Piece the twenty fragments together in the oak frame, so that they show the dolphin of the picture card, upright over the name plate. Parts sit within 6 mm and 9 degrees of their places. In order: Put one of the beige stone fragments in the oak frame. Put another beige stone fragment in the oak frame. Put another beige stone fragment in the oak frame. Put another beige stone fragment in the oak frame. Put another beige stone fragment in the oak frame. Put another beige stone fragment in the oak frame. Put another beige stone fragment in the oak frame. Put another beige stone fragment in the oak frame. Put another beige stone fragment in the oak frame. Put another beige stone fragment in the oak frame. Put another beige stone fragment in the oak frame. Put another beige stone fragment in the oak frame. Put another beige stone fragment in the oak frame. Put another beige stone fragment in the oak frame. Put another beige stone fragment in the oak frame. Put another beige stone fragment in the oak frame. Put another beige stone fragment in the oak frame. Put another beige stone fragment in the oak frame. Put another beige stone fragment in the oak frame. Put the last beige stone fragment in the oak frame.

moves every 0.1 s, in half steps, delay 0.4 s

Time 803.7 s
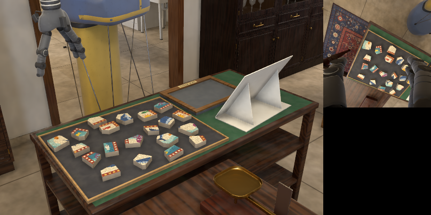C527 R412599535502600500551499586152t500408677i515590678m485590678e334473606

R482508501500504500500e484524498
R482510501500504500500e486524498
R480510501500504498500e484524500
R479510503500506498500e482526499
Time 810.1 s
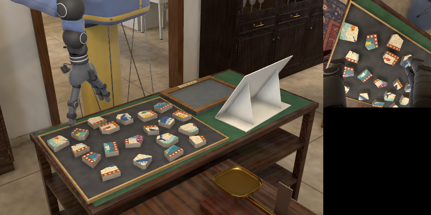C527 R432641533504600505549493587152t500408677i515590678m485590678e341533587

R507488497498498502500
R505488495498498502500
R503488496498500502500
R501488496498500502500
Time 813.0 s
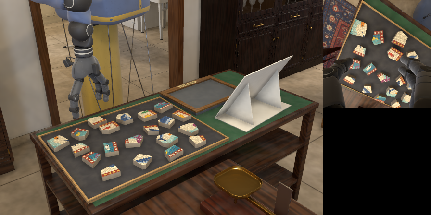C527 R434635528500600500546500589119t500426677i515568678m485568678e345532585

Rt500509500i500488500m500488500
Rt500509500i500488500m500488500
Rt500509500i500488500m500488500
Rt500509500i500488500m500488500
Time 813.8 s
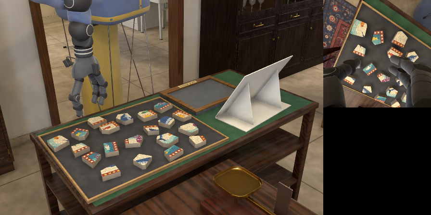C527 R434635528500600500546500589070t500446677i515540678m485540678e345532585

Rt500502499i500497499m500497499
Rt500509498i500492498m500492498
Rt500503500i500499500m500499500
Rt500511498i500495499m500495499
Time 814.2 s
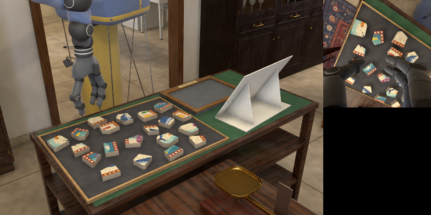C527 R434635528500600500546500589049t500460677i515531678m485531678e345532585

Rt500501501i500504501m500504501
R499498504
Rt500497501
R497498506
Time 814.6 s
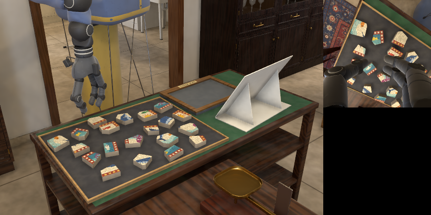C527 R434635528500600500546500589037t500468676i515527677m485527677e345532585

R495498505
R493500505
R495502505
R495502505
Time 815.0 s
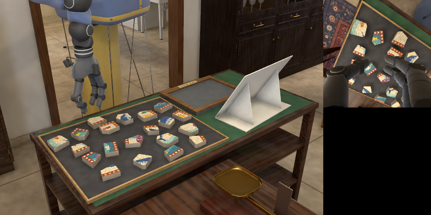C527 R434635528500600500546500589039t500469677i515530678m485530678e345532586

R495504505
R495504507
R495504507
R495506505
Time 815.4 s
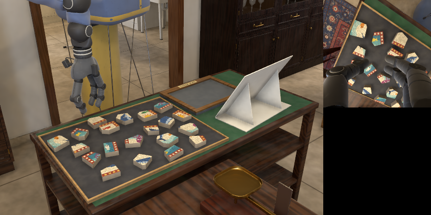C527 R433636529500600500546500589039t500468677i515530678m485530678e344532586

R495508505
R495506505
R495506505
R495508505
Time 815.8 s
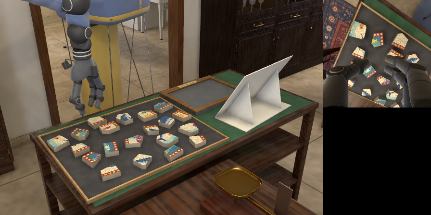C527 R432638529500600500546500589039t500468677i515530678m485530678e343532586

R495510505
R497508506
R497508506
R495508505
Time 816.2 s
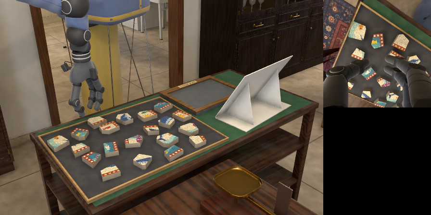C527 R431640530500600500546500589039t500468677i515530678m485530678e342533587

R495510505
R495508505
R495508505
R495508505
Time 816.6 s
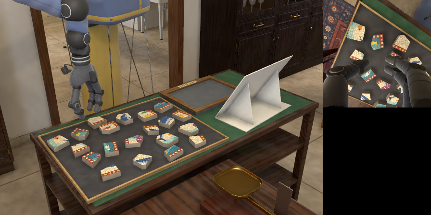C527 R430643530499600500546500589039t500468677i515530678m485530678e342533587

R495508505
R495508507
R495508507
R495508505
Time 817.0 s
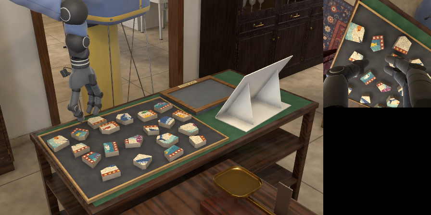C527 R429646531500600500546500589039t500468677i515530678m485530678e341533587

R495506505
R495506505
R495506505
R495504505
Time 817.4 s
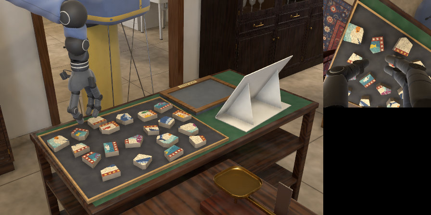C527 R428649532499600500546500589039t500468677i515530678m485530678e341534588

R495504505
R493504505
R495502505
R495500505
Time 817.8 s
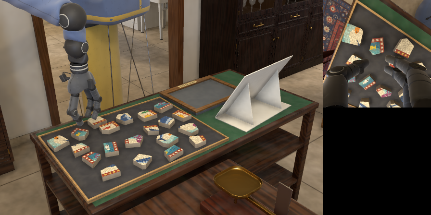C527 R427651532500600500546500589039t500468677i515530678m485530678e340534588

R495498505
R497498506
hold
R497496504
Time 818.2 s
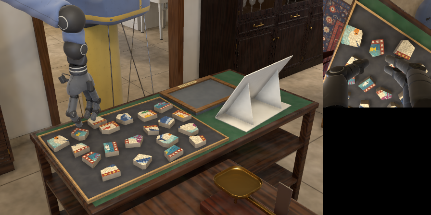C527 R426652533500600500546500589039t500468677i515530678m485530678e339534588

R497496504
hold
hold
hold
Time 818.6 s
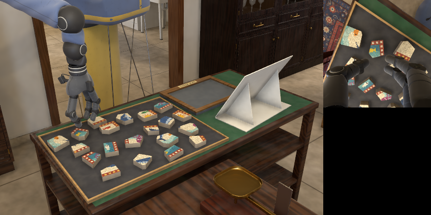C527 R426652533500600500546500589039t500468677i515530678m485530678e339534589

hold
R499494504
R499492506
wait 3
R495506507t500501500i500499500m500499500
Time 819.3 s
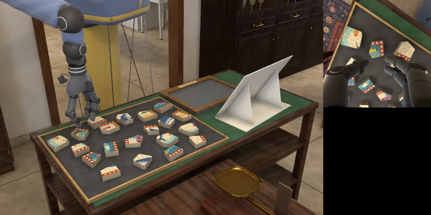C527 R425652533500600500546500589039t500468677i515530678m485530678e338534589

R486516510t500504499i500497499m500497499
R476522512t500502500i500498500m500498500
R472524514t500504499i500497499m500497499
R476526514t500499500i500500501m500500501
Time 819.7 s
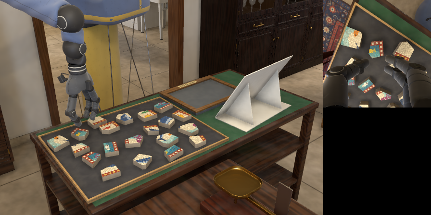C527 R425653534500600500546500589039t500468677i515530678m485530678e338534589

R482526511
R491522507
R495516503
R500510502
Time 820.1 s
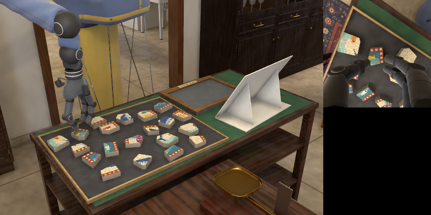C527 R420659536499600500546500589033t500472676i515527678m485527678e335534591

R500504502
hold
hold
Rt500503501i500495500m500495500
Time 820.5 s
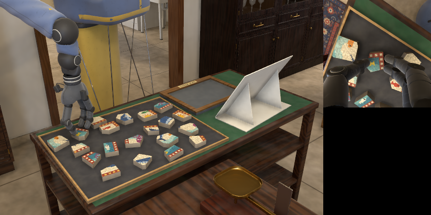C527 R419663537500600500546500589036t500470676i515528679m485528679e335535591

Rt500504501i500494500m500494500
Rt500504500i500494499m500494499
Rt500506499i500494499m500500499
Rt500506500i500494500
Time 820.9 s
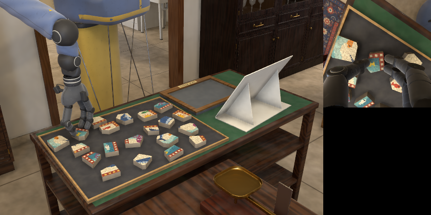C527 R419664537500600500546500589035t500470676i515528679m485528679e335535591

Rm500501500
Rt500501500i500499500m500499500
R499500504t500505498i500496498m500496499
Rt500509496i500493497m500492498
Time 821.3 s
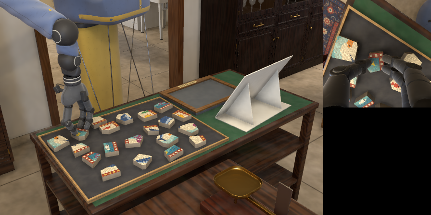C527 R419663537500600500546500589025t500475677i515521678m485526678e335535591

Rt500512495i500491496m500491497
hold
Ri500491497
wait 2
R499484504
R503468507500502500500
R512454512
R523448522500502500500
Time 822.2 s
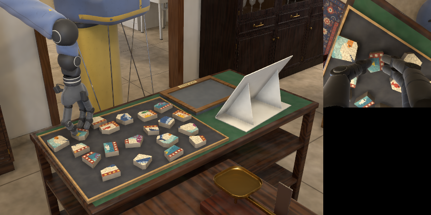C527 R419663537500600500546500589025t500475677i515521678m485525678e335535591

R539456538500504500500
R555470553500508500500
R575484568500510500500
R587492578502510500500
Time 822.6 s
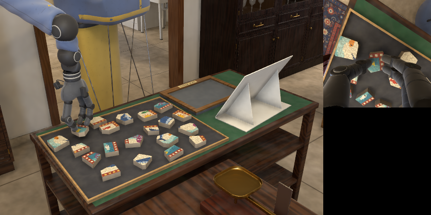C527 R421657538500600500547500588025t500475676i515521678m485525678e334534592

R591496583502512500500e559502469
R592498585500512500500e568500468
R592496585500512500500
R592496587502512500500
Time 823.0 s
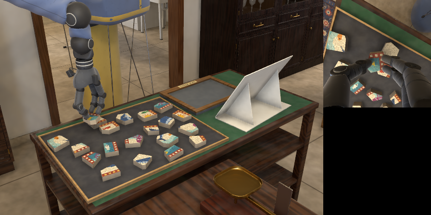C527 R434652550500600499553501585025t500475676i515521678m485525678e340535588

R590496585502512498500
R590496585500510498500
R590496585500510500500e591506475
R594496587502512500500e601504477
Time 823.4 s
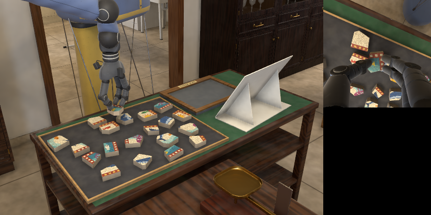C527 R455652567499600499560501580025t500475676i515521678m485525678e356535581

R594496587502512500500e602506481
R592496585500512498500e607506486
R590496585500512498500
R590496585500510500500
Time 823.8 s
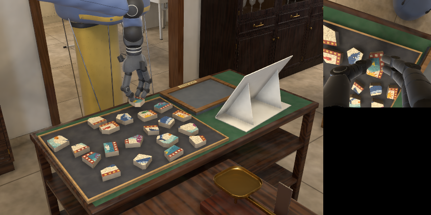C527 R475652585500600499567501574025t500475676i515521678m485525678e377537575

R590494585500510500500
R590498585502512498500e622482507
R588498584502512498500
R589494580500510498500
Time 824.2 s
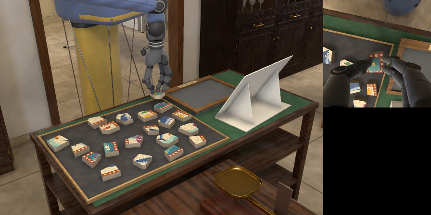C527 R496652602500600500574500568025t500475676i515521678m485525678e402538571

R587498582500510500500
R589496582500512500500
R590498585500512498500
R590502585500512498500
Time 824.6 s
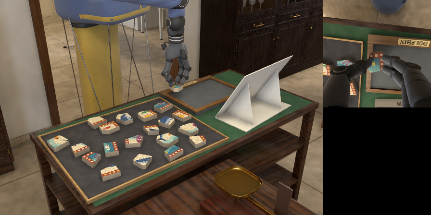C527 R517652620500600500579500561025t500475676i515521678m485525678e429537573

R583506577500510500500
R571510567498508500500e612426548
R556510555498508498500e591422542
R546506541
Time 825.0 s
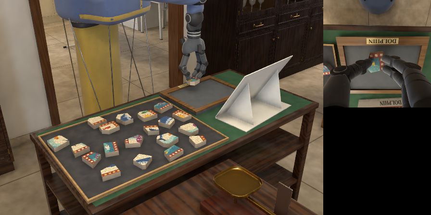C527 R537652636500600500584500554025t500475676i515521678m485525678e455541580

R528506529500504498500
R514504514
R505502507
hold
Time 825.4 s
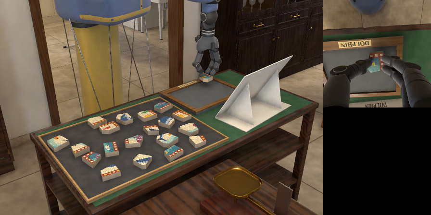C527 R552655649499600500587501548025t500475676i515521678m485525678e474532589

R501496504
hold
hold
R499498506
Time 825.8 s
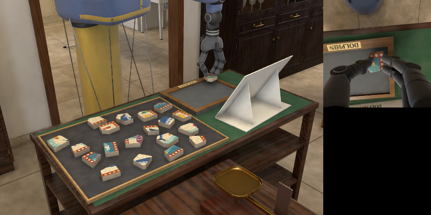C527 R555657652500600500588500547025t500475676i515521678m485525678e476533590

R501498508
R502498510
R504496511
R504496511
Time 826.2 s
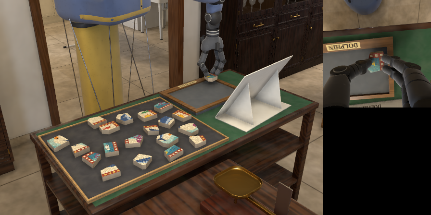C527 R555656652500600500588500547025t500475676i515521678m485525678e477533590

R504496511
R502498510
R502498510
R501502508
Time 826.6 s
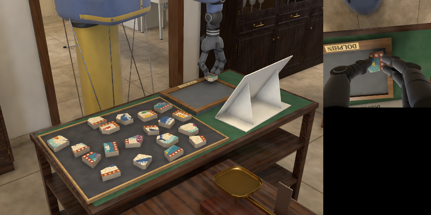C527 R556656654500600500588500547025t500475676i515521678m485525678e478534591

R499506504
R500508502
R500508502
R499506504
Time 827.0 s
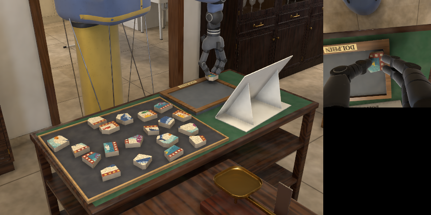C527 R557657655500600500588500547025t500475676i515521678m485525678e479534592

R499506504
R500508502
R500508502
R499506504
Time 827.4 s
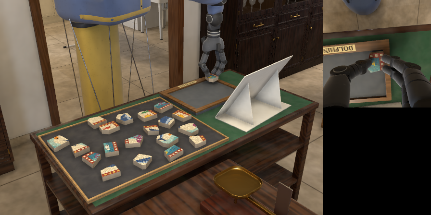C527 R557659655500600500588500547025t500475676i515521678m485525678e480536592

R499504506
R499500506
hold
Rt500508497i500494498m500493498
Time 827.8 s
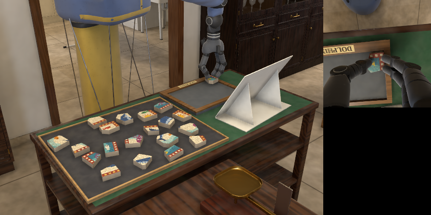C527 R557661656500600500588500547025t500475676i515521678m485525678e480537592

Rt500502499i500501499m500498499
R500498502t500496500i500506500m500502500
Rt500495500i500508500
Rm500503500
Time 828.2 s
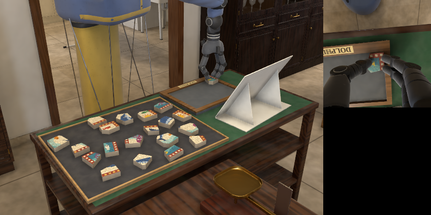C527 R557662656500600500588500547025t500475676i515521678m485525678e480538592

Ri500503500
Rm500501500
hold
hold
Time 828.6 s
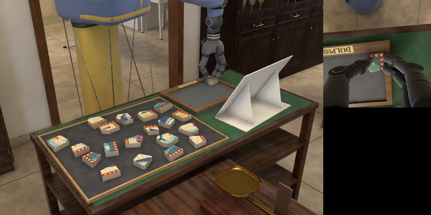C527 R557662656500600500588500547034t500471676i515527678m485527678e480538592

R500486502
R498476500e496486497
R489468492500502500500e489476492
R481468481500506500500e480458485
R465472462500510500500
R450476446500514502500e441462465
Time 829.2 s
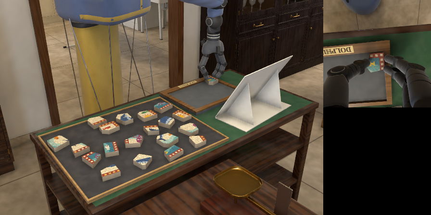C527 R557660656500600500588500547035t500470676i515528678m485528678e480536592

R434488427500518502500e422474458
R426494416500522500500e398494450
R419498409502524500500e386502450
R417498408500526500500
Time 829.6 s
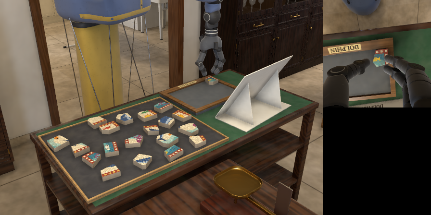C527 R551655650500600500591500542035t500470676i515528678m485528678e471528587

R419498411500524502500
R419498411500524502500e385506468
R421496411500524502500e389500475
R419496409498524502500e386500478
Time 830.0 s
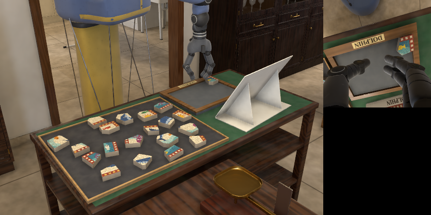C527 R535654631501600501596499527035t500470676i515528678m485528678e447526577

R421496409498524500500e387500485
R419498409498524500500e386500489
R417498408500524502500
R419498411500524502500
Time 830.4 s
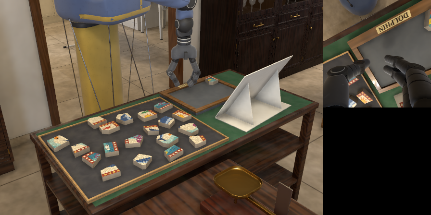C527 R516654611500600501600500509035t500470676i515528678m485528678e422526572

R419498409498524502500
R421496409498524500500
R421496409498526500500e409502510
R421496411498524500500e419502514
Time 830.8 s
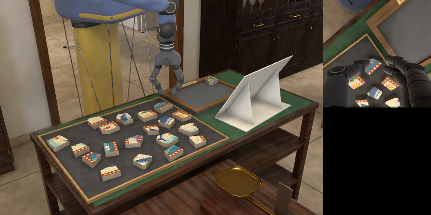C527 R498654591500600501600500490035t500470676i515528678m485528678e398527572

R421496411498524502500e425506513
R419496411500524502500e431508514
R419496409500524502500e437504513
R419500411498524502500e443508514
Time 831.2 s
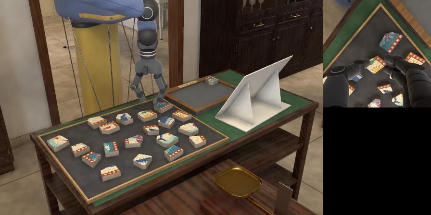C527 R480654571500600500596500472035t500470676i515528678m485528678e377528574

R419496409498524500500e449508516
R419494409498524500500e459506516
R419496411498524502500
R421496409498524502500
